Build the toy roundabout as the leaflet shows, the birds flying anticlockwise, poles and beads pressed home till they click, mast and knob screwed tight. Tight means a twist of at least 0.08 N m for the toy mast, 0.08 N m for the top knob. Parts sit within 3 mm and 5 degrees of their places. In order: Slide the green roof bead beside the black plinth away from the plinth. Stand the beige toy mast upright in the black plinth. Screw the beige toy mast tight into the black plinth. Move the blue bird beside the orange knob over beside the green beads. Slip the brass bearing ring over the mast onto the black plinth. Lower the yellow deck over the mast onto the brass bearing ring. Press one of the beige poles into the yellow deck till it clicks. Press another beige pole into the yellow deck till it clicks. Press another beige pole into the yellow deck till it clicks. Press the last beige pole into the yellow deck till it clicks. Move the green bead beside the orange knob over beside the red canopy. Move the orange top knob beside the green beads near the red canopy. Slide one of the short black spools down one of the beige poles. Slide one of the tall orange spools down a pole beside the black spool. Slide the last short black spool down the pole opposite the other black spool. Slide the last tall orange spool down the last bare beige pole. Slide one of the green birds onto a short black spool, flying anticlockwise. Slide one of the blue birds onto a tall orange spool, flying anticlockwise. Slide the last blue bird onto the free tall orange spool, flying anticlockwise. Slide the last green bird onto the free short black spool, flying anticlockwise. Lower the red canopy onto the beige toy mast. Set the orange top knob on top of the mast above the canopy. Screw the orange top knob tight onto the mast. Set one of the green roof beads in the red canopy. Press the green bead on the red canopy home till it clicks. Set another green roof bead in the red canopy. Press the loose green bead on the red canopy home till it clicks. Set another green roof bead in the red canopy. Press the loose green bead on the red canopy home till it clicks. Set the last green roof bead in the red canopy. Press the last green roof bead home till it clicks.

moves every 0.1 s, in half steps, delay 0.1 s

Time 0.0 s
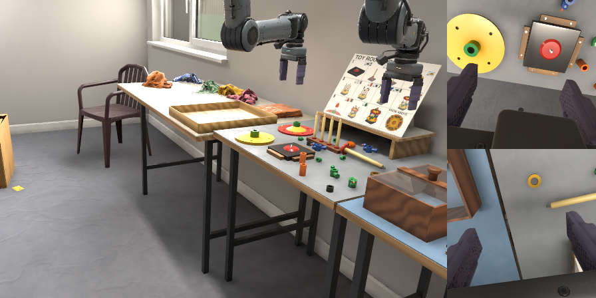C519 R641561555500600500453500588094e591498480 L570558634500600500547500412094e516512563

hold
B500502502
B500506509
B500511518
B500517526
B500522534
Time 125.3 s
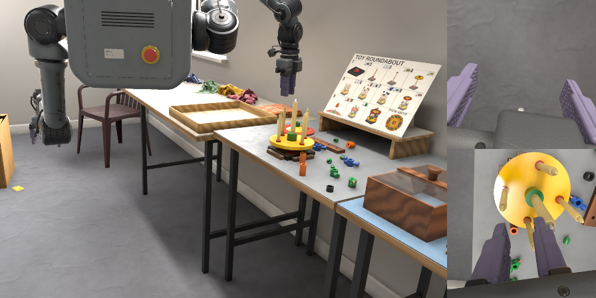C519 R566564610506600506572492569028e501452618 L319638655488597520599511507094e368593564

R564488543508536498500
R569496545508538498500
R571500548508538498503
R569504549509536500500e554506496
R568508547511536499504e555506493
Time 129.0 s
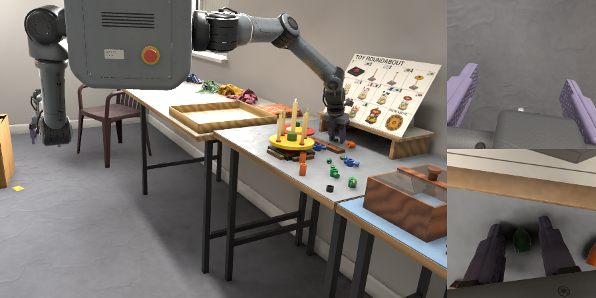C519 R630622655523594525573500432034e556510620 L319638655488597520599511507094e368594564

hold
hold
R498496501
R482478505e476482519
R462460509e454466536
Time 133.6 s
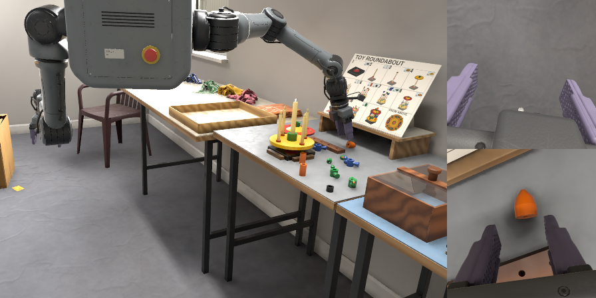C519 R634611634533594509527500404049e547506627 L319638654488597520599511507094e368593564

hold
hold
hold
hold
R511526503
R519552506
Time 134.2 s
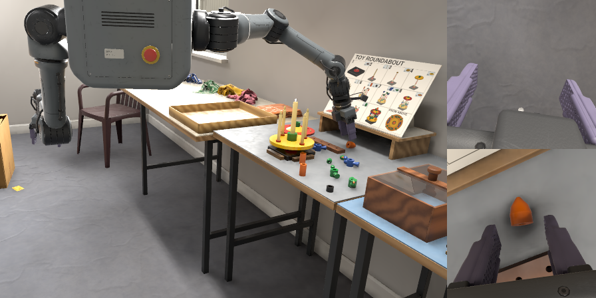C519 R635611634533594509526500404049e547506626 L319638655488597520599511507094e368593564

R520554503
R515540503502502499500
R508522502
hold
hold
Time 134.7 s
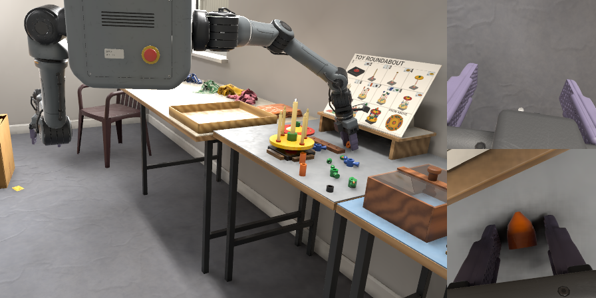C519 R638622635533594509525500403049e552515623 L319637655488597520599511507094e368593564

R500500500500500500460
R500500500500500500460
R499500498500500500460
hold
R500500500500500500466
hold
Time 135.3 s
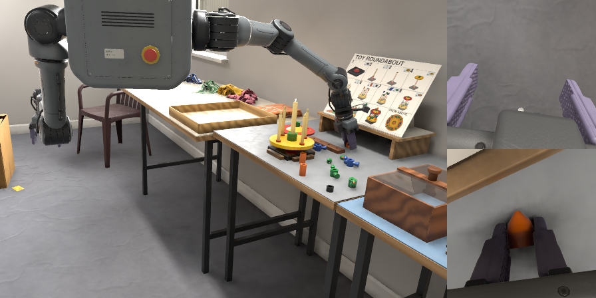C519 R638622635533594509525500403027e552515623 L319638655488597520599511507094e368593564

R498496501
R478478505
R454460511
R424458520
R406464523
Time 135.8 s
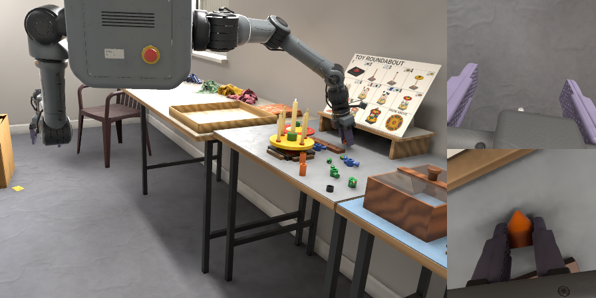C519 R631616636533594509525500403027e543508629 L319638655488597520599511507094e368593564

R397474523
R392484524
R392494524e414468526
R392504524
R392512524
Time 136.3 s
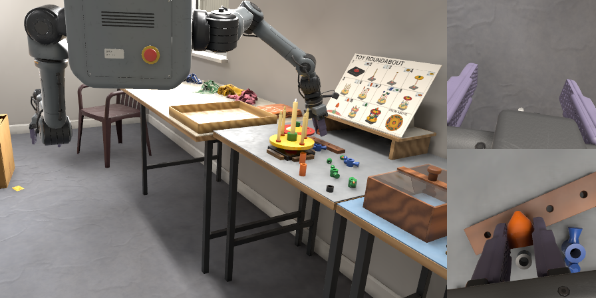C519 R603611643534594509525500403027e518498638 L319638655488597520599511507094e368593564

R395518524
R401524523e408520511
R413526519e406536507
R432524513e424540502
R453518509
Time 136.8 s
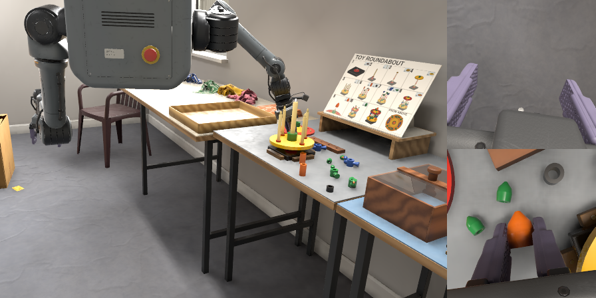C519 R576617649533594509525500403027e494503640 L319638655487597520599511507094e368593564

R478508505
hold
R500500500
hold
hold
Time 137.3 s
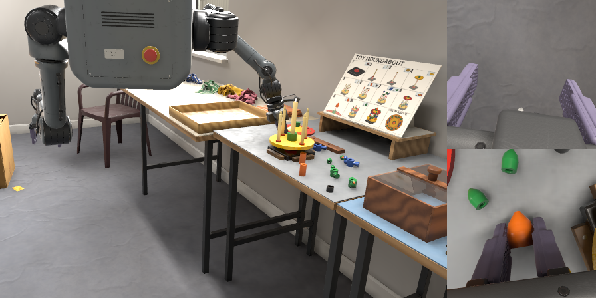C519 R572618649533594509525500403027e491504640 L319638655488597520599511507094e368593564

hold
R503508501
R501518502
R500518500
R500510500500498500516
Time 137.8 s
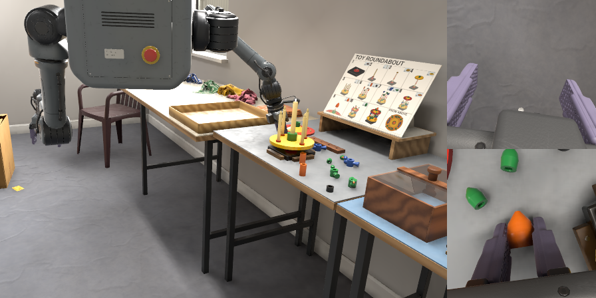C519 R572621649533594509525500403027e492506640 L319638655488597520599511507094e368593564

hold
hold
hold
hold
hold
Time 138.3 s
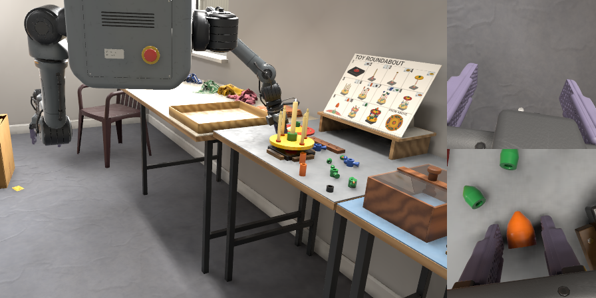C519 R572622649533594509526500404043e492507640 L319638655488597520599511507094e368593564

R499496498
R497470495500502500500
R499444489500506500500
R535448481500518500500
R578470472500528500500
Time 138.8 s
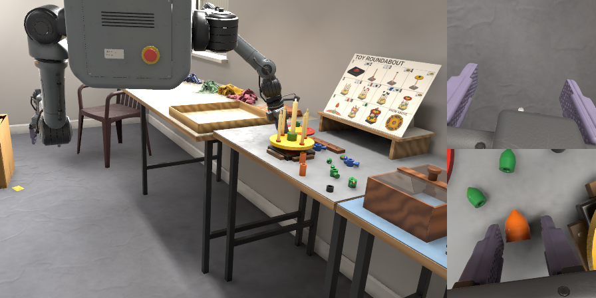C519 R572614648533594508523500403043e492500639 L319637655488597520599511507094e368593564

R597488469499530498500
R593496471499528498500
R569500477499520498500
R546500484501514497500
R524500494
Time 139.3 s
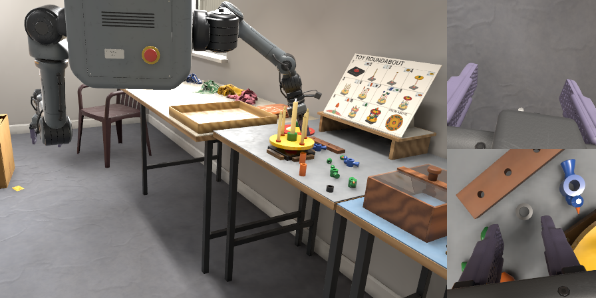C519 R593611641535594499500499400043e508502640 L319638655488597520599511507094e368593564

hold
R498500501500500500500
hold
hold
hold
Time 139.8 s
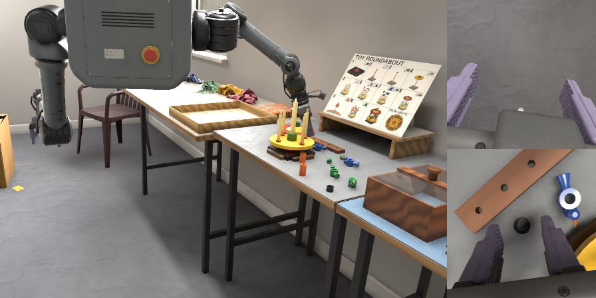C519 R596611640536593499497500400043e510502639 L319638655488597520599511507094e368593564

R501526502
R499550503
R497550499
R500538500
R500520500
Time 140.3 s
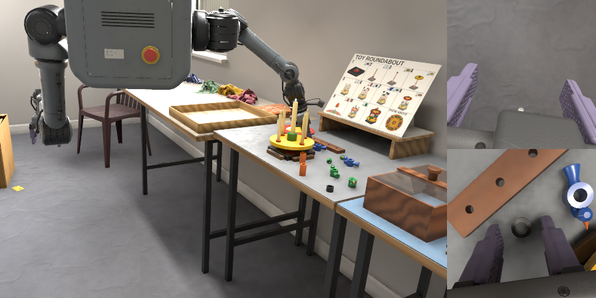C519 R596621640536593499497500400043e512509640 L319638654488597520599511507094e368593564

R500506500
hold
R500500500500500500460
R500500500500500500460
R500500500500500500460
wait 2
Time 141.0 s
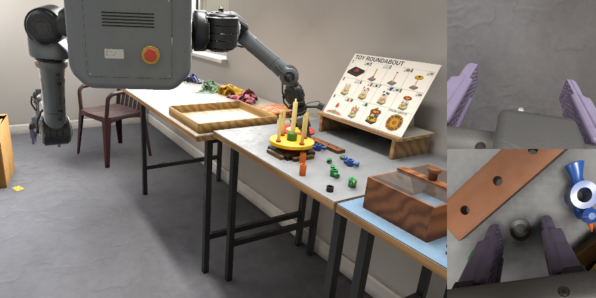C519 R596622640536593499497500400042e512510640 L319638655488597520599511507094e368593564

R500500500500500500465
hold
hold
R500494500
R499470498500504500500
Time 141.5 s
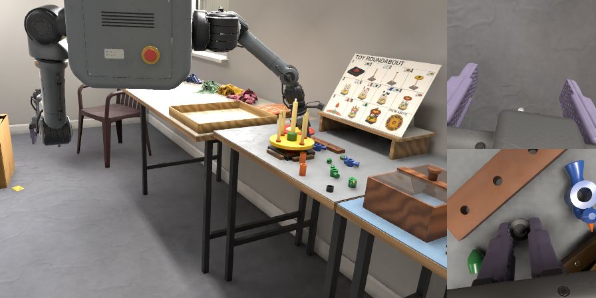C519 R596622640536593499497500400020e512510640 L319638655488597520599511507094e368593564

R498442496501508502500
R497426495502520504500e497430495
R496422488500530504500
R495426487500534504500
R492432486500536504500
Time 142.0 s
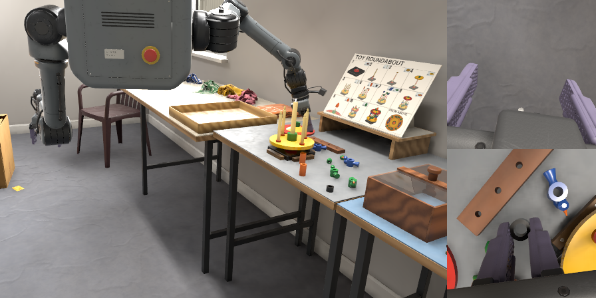C519 R595604638533594494479501402020e511497639 L319638655488597520599511507094e368593564

R492436486500538504500
R494436485499538503500
R493440483499538503500
R491442482498536501500
R490446481498536501500
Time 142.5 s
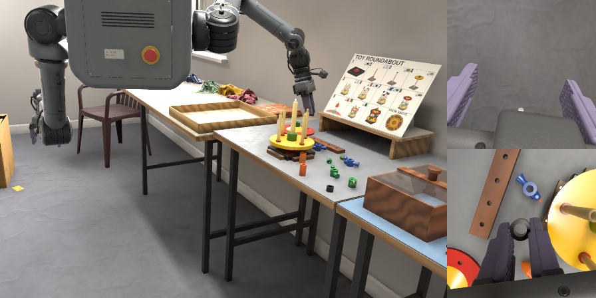C519 R593585634526595482444500417020e511479634 L319638655488597520599511507094e368593564

R488450477497538499500
R487454471497538499500
R485460467496536497500
R483472464496534497500
R482482462496530497500
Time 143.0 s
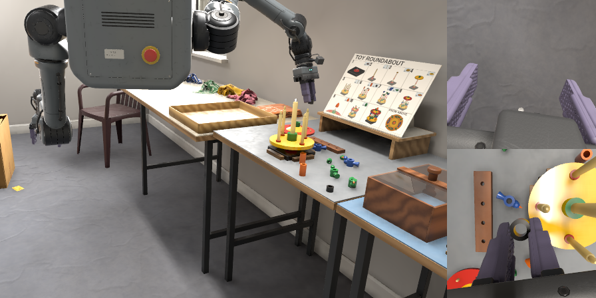C519 R589574626520594473421499439020e509470630 L319638655488597520599511507094e368593564

R485490467496524497500
R490496476499516498500
R494500485499508498500
hold
hold
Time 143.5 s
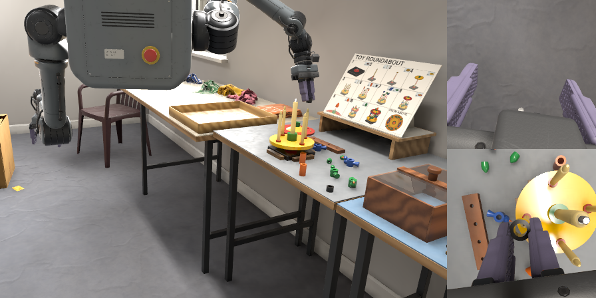C519 R586573620517593468412500453020e508467628 L319638655488597520599511507094e368593564

hold
R498516501
R497532499499500503500
R499536498
R500534500500500500500
R500532500
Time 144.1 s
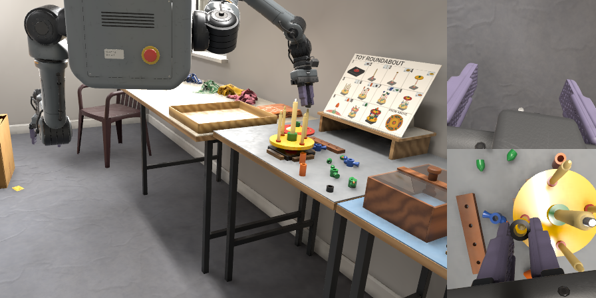C519 R586579620516593468412499453020e510471630 L319638655488597520599511507094e368593564

R500536500
R500554500
R500572500
R500580500
R500576500
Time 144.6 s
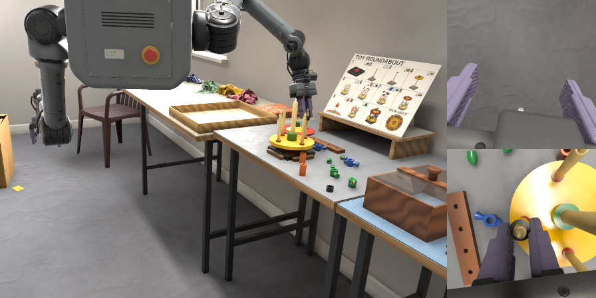C519 R586594620516593468412499453020e515482634 L319638655488597520599511507094e368593564

R500562500
R500542500
R501522502
hold
hold
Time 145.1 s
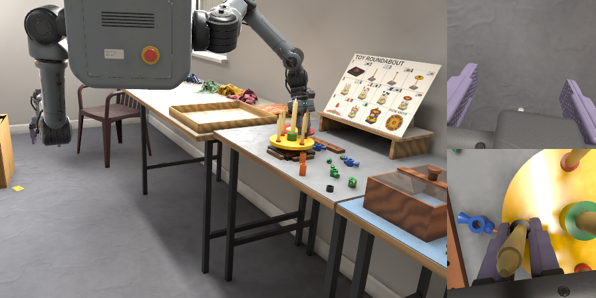C519 R586606620516593468412499453020e518489636 L319638655488597520599511507094e368593564

hold
hold
R500500500500500500515
hold
hold
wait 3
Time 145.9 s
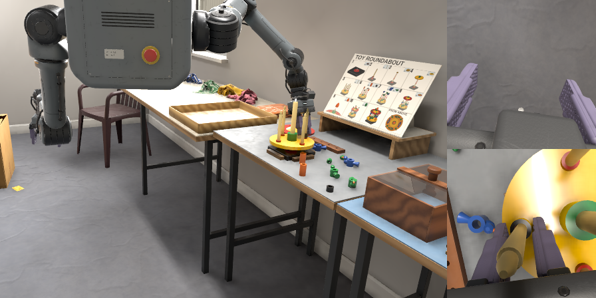C519 R586606620516593468412499453035e518489636 L319638655488597520599511507094e368593564

R500494500
R500468500
R500440500
R500422500
R502414499e480436479
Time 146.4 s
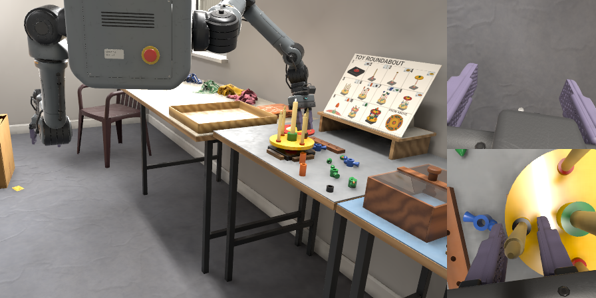C519 R586599620516593468412499453035e516484635 L319638655488597520599511507094e368593564

R511414487
R522422470497504499500
R538452443495506498500
R551480421495508498503
R545496406495510498500
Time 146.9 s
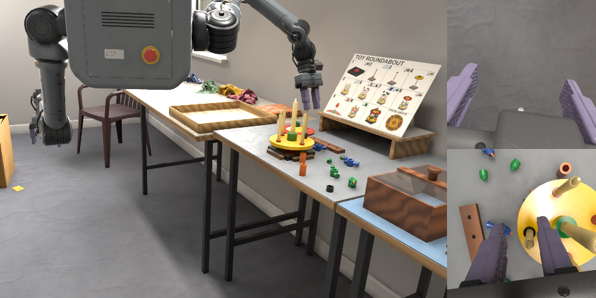C519 R592579611516593466410499456035e517472629 L319638655488597520599511507094e368593564

R532498399493510499500
R512500396493508499500
R495502394494508497500
R479512398494510497500
R468524402494510497500
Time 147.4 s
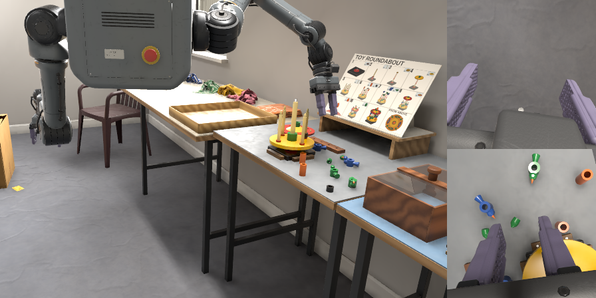C519 R597579583514590459407499464038e524475629 L319638655488597520599511507094e368593564

R461540414492510498500
R452556428492510498503
R447570444494508497500
R444576455494508497500e514554513
R446576463494508497500e513554511
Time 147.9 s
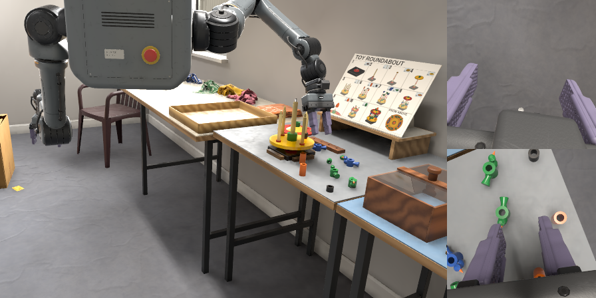C519 R585593562513587452404499472038e529488632 L319638655488597520599511507094e368593564

R454568470495506498500
R465552478497506499500
R476534485497504499500
R487518493
hold
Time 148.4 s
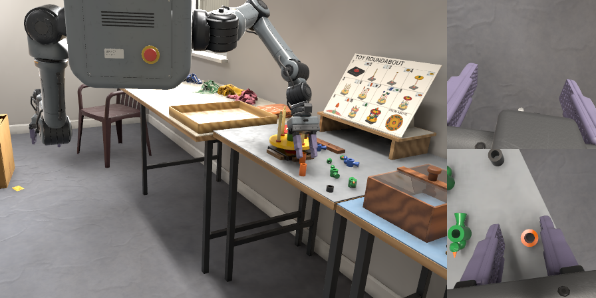C519 R575608555512585448403499477041e530498634 L319638654488597520599511507094e368593564

hold
hold
hold
R500524500
R499548498
R499550498
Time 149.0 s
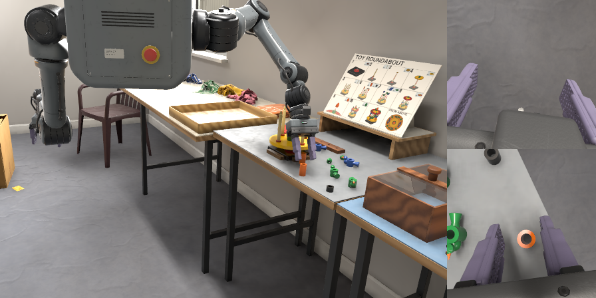C519 R575612556512585448403499477041e532502634 L319638655488597520599511507094e368593564

R500538500
R500520500
R500506500
hold
R500500500500500500460
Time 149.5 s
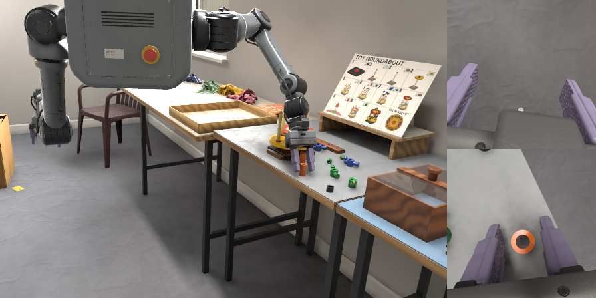C519 R575619555512585448403500477041e533507634 L319638655488597520599511507094e368593564

hold
hold
hold
hold
hold
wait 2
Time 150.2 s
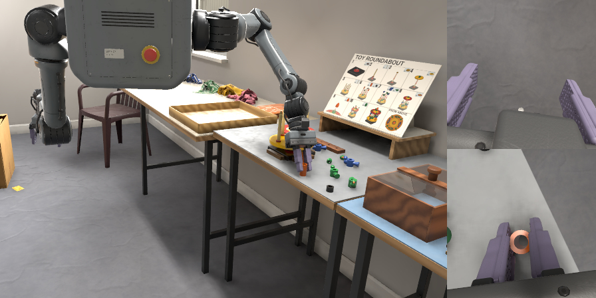C519 R575619555512585448403500477020e533507634 L319638655488597520599511507094e368593564

R500494500
R499470503
R498442510
R499422523500498500500
R497412533500494500500
R494410544500492500500
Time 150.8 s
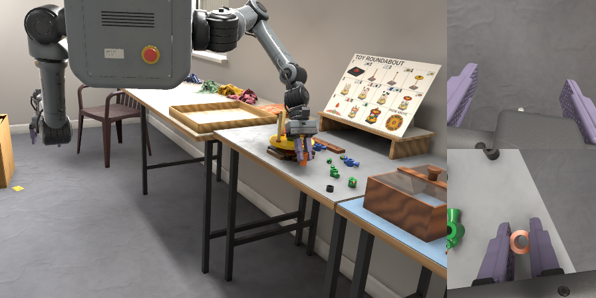C519 R575605559513585449403500476020e525492635 L319638655488597520599511507094e368593564

R493408551500492500500
R494406553500494500500
R495406555500494500500e422422478
R495410559498492501500e421430474
R493416563498492501500e420444473
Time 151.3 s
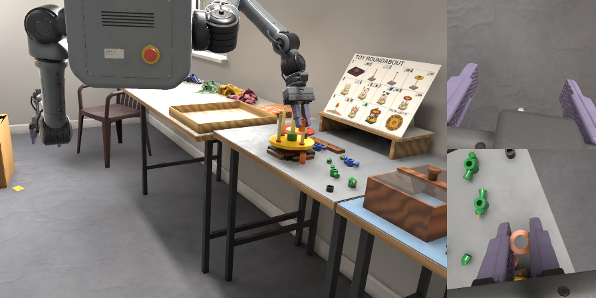C519 R573582571516585450405500470020e508475632 L319638655488597520599511507094e368593564

R492426574500492500500e424456473
R492440586500490500500e434466474
R491458598498490501500e448478480
R489474603498492501500
R489490606500492500500
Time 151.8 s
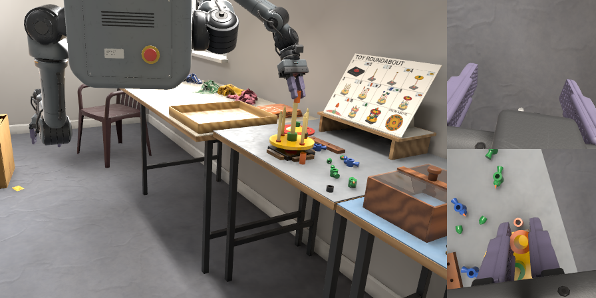C519 R570563596520585451408500461020e487463625 L319638655488597520599511507094e368593564

R488502604500492500500
R488514597500492500500
R491524584500492500500
R495532555500494500500
R498534526503496501500
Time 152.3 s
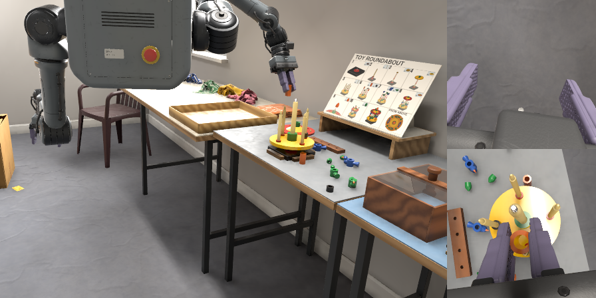C519 R567565622524584452411500454020e486467627 L319637655488597520599511507094e368593564

R499522507
hold
R500500500
R500500500
R500504500
R499516498497500499500
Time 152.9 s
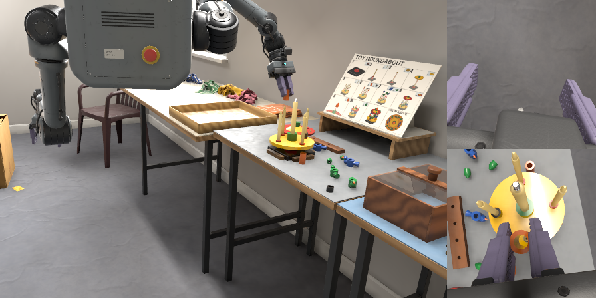C519 R567569624524585453412500453020e487468628 L319638655488597520599511507094e368593564

R497530499
R497536499
R500534500
R500532500
R500536500
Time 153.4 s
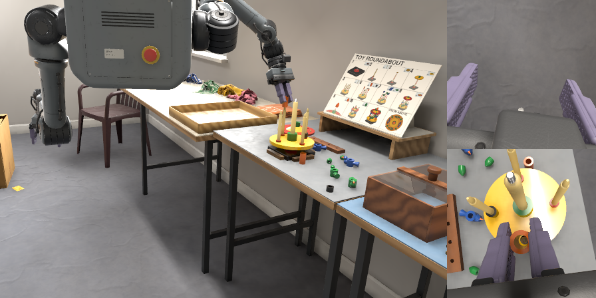C519 R567577623525584452412500453020e489474631 L319638655488597520599511507094e368593564

R500554500
R500572500
R500580500
R498578501
R498562501e518536513
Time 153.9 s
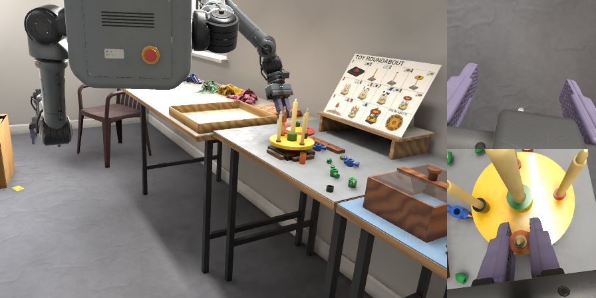C519 R567595623525584452412499453020e494486636 L319638655488597520599511507094e368593564

R500542500e515524508
R501522502e505512504
Re501504502
hold
hold
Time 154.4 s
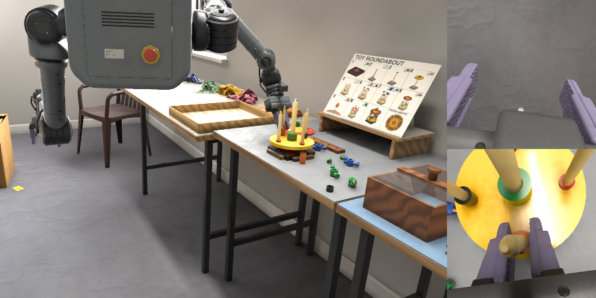C519 R567603623525584452412500453020e496489638 L319637655488597520599511507094e368593564

hold
hold
hold
R498498501
hold
hold
R500500500500500500515
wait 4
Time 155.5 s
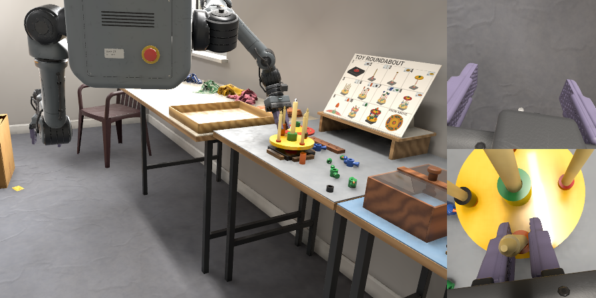C519 R566603623525584453412500453025e496489638 L319638655488597520599511507094e368593564

hold
R500494500
R500466500
R500436500
R501414502
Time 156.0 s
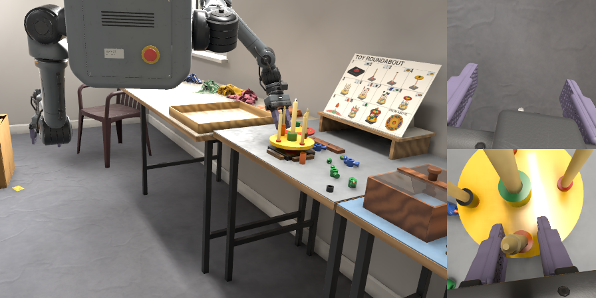C519 R566598623525584453412500453035e493484636 L319638655488597520599511507094e368593564

R500400500500502500500
R499394498500504500500
R501394493500506500500
R508404468500506500500
R515420440500506500503
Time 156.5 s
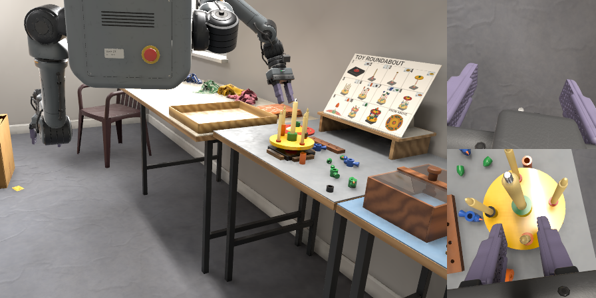C519 R567570622524585453410500456035e487467627 L319638655488597520599511507094e368593564

R519448413498508501500
R524474396498508501500e510482490
R526490391500506500500e520490496
R526498391500506500500e527498504
R527500393500506500500e538502507
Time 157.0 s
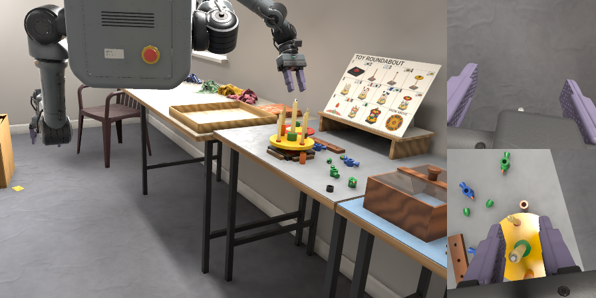C519 R573560596520585452408500462038e490462625 L319638655488597520599511507094e368593564

R527504393499506498500e548504509
R527512393499506498500e561508508
R525524394498506501500e575514510
R523540399498506501500e590524511
R522554406499506498503e600534508
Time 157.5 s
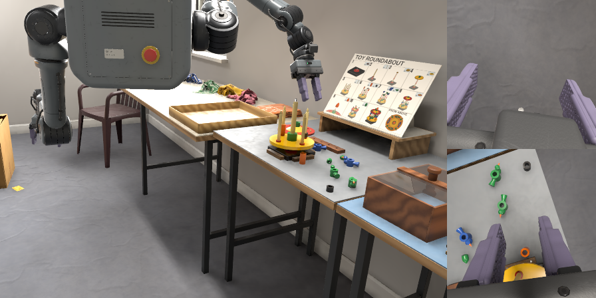C519 R579563570517585450406499466038e504464626 L319638655488597520599511507094e368593564

R519568417499504498500
R517578425500504500500
R517584430500506500500
R516586432500506500500
R516586432500504500500
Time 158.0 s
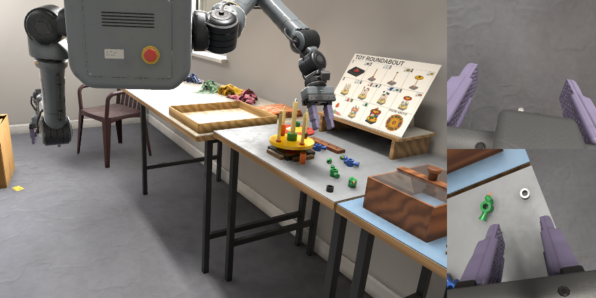C519 R585585545514585449404499472041e539482626 L319638655488597520599511507094e368593564

R516584432501504497500
R514580438501506497500
R513574443500506500500
R510556456
R507538471500502500500
